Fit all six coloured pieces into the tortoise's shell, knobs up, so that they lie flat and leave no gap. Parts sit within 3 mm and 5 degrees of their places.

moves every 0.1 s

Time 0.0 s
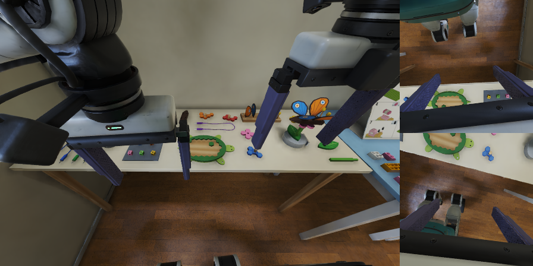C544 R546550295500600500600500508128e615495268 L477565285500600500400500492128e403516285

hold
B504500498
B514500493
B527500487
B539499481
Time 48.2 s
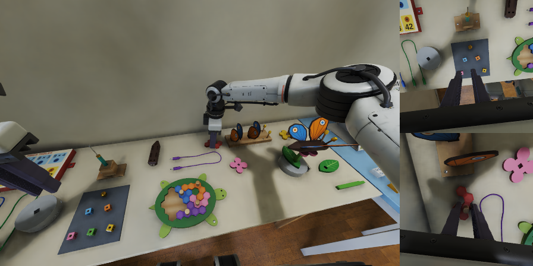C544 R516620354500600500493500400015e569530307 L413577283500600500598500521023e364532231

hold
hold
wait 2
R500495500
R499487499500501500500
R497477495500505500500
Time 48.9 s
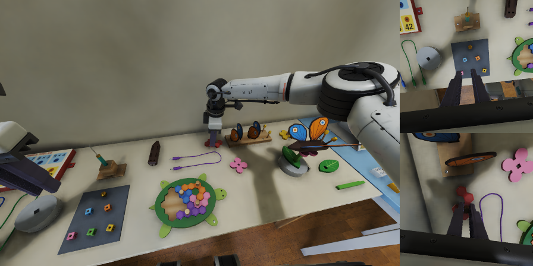C544 R515617354500600500493500400013e570528307 L413577283500600500598500521023e364532231

R493470489500511500500
R485471479500521500500
R477478467500530500500
R472487461499534500500e491479496
R471494459499535500500e486481496
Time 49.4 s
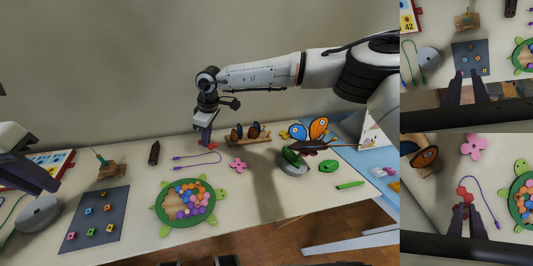C544 R506605341500600501451501413013e569517305 L413577283500600500598500521023e364532231

R471498458499535500500
R471500458500536500500
R471500458500536500500
R471500458500535500500
R471500458500535501500
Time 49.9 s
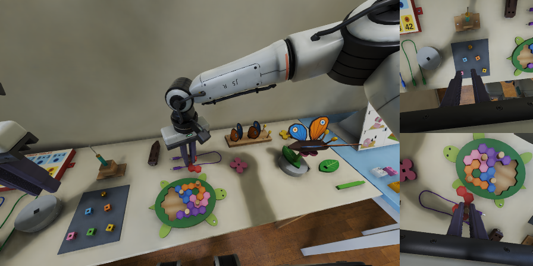C544 R491604320501600501410501456013e557508302 L413576283500600500598500521023e364532231

R471500458499536501500
R470500458499535501500e467484488
R471503460500532500500
R479515470500522500500
R488526482499511501500
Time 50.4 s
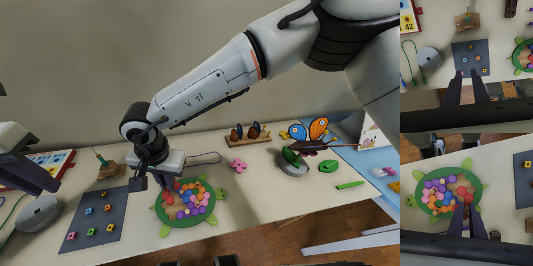C544 R475607296501600501402501519013e540502297 L414577283500600500598500521023e364532231

R495524492499504501500
R498515498
R499507500
hold
hold
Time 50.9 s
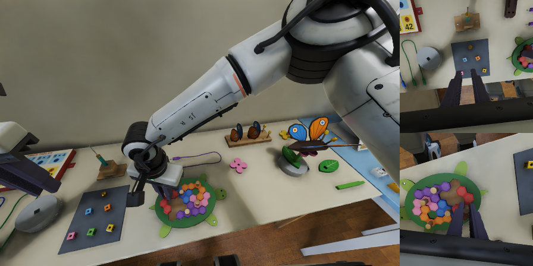C544 R473615294500600500403500523013e536506297 L413577283500600500598500521023e364532231

hold
R500501501
R500502501
R500503501
R500504500
R500506500
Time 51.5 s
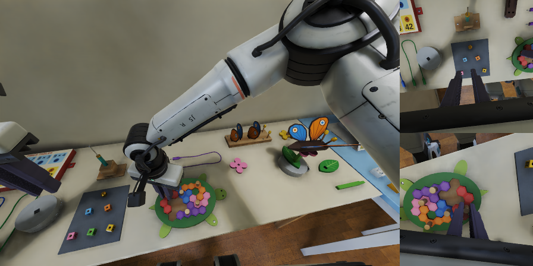C544 R473616294500600500403500523013e536507297 L413577283500600500598500521023e364532231

R500506500
R500505500
R500504500
R500503501
Re502506503
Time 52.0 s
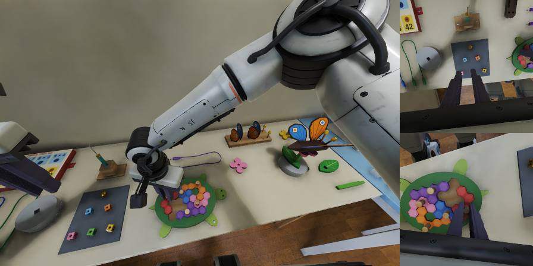C544 R473619294500600500403500523013e535508298 L413577283500600500598500521023e364532231

hold
hold
hold
R500501500500500500510
hold
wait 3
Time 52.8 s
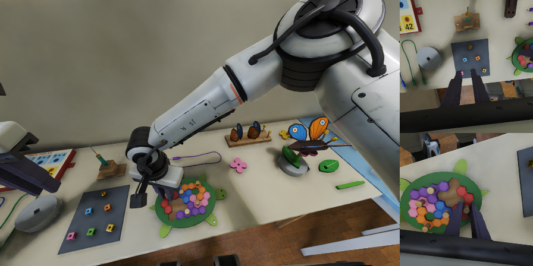C544 R473619294500600500403500523023e536509298 L413577283500600500598500521023e364532231

hold
R499499500
R499494500
R500488500
R501477500
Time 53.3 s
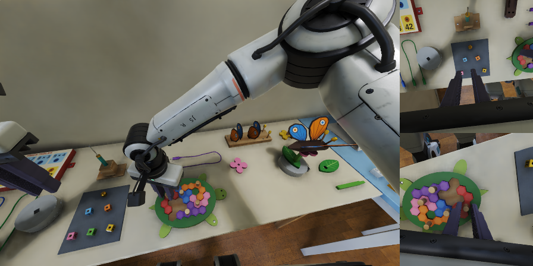C544 R473615294500600500403500523023e536508298 L413577283500600500598500521023e364532231

R500467500
R500463500
R500464500
R500474500
R500484500
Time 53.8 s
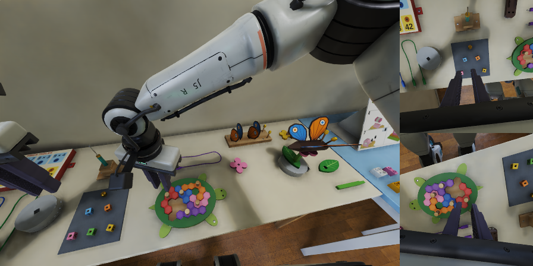C544 R473598294500600500403500523023e541499296 L413577283500600500598500521023e364532231

R500493500
hold
hold
hold
B500500505
B500500518
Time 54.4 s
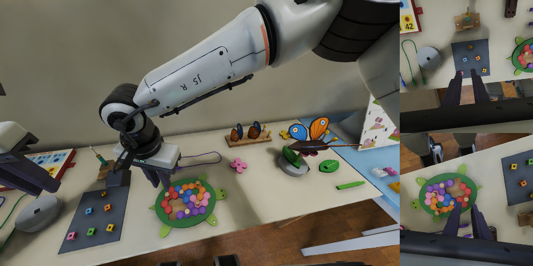C544 R473597294500600500403500523023e542499295 L413577283500600500598500521023e364532231

B500500535
R499500499 L499500499 B500500549
B500500558
B500500560
B500500555
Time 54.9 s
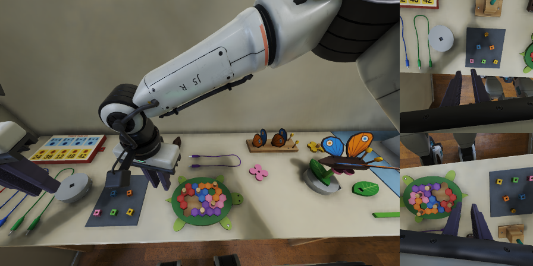C544 R473597294500600500403500523023e542499295 L413577283500600500598500521023e364532231

L500500500 B500500543
B500500527
hold
L501500501
hold
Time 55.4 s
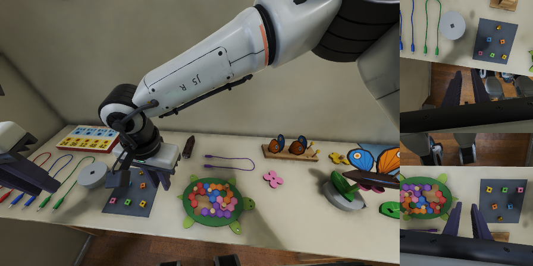C544 R473597294500600500403500523023e542499295 L413577283500600500598500521023e364532231

hold
hold
R501494500500500500513
R504486501
R514478505500498500500
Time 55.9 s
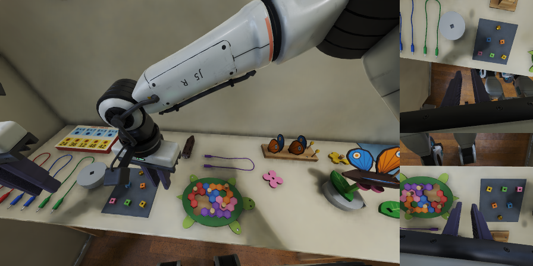C544 R474594294500600500403500523023e543497295 L413577283500600500598500521023e364532231

R526473509500496500500
R541478513500492500500
R553486517500489500500
R558494519499487499500
R559498520500486499500
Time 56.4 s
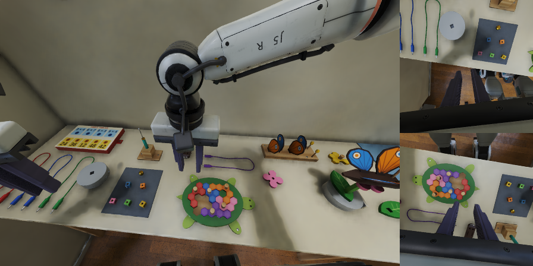C544 R497584302499600500400499506036e569494295 L413577283500600500598500521023e364532231

R560500519500486499500
R560500519500486499500
R560501519500486499500e552512484
R559501518500486499500e548513481
R559500518500486499500e546515478
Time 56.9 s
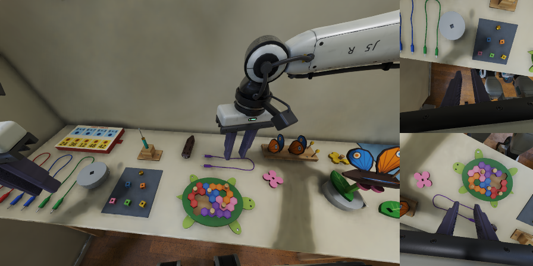C544 R530584313499600500402499479036e600501288 L413577283500600500598500521023e364532231

R560500517500486499500e543517476
R561500516500485499500e540519474
R561500515500485499500e535519473
R561499515500486499500e530519473
R561499514500486499500e526519474
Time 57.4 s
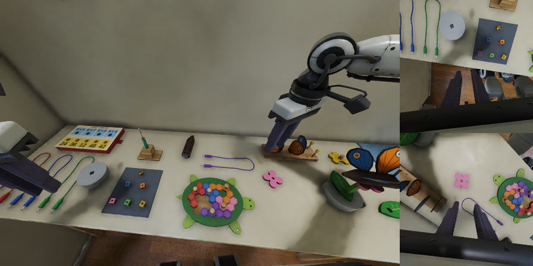C544 R564584321499600500412499453036e622512273 L413577283500600500598500521023e364532231

R561500513501486499500e522518475
R561500513501486499500e518516477
R562499512500485499500e514514480
R562499511500485499500e511512482
R562500510500486499500
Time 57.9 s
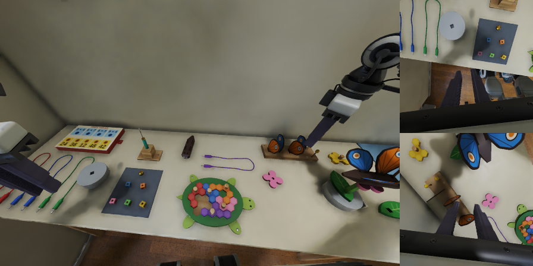C544 R598584327499600500428499431036e631521260 L413577283500600500598500521023e364532231

R562499509500486499500
R563499509501486499500
R562501510501486499500
R561506510500485498500
R559513509500486498500
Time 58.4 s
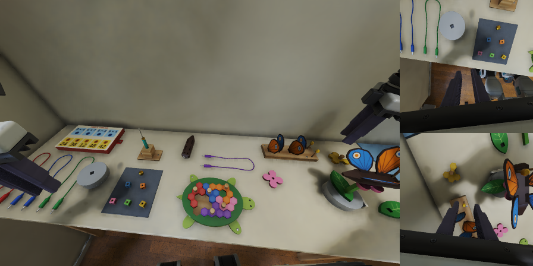C544 R632586331499600499450499414036e633525257 L413577283500600500598500521023e364532231

R552527509501487499500
R542539508501489499500
R528544506501492498500
R514542504501496499500
R505531503501498499500
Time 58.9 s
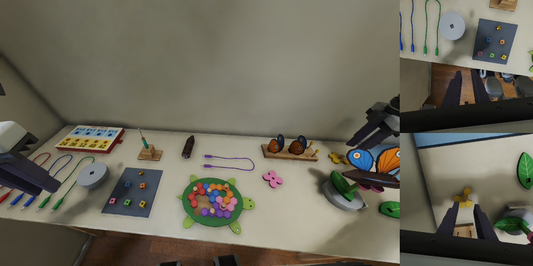C544 R652606334499600499465499406036e632530262 L413577283500600500598500521023e364532231

R502519503
R500508502
R500502501
hold
hold
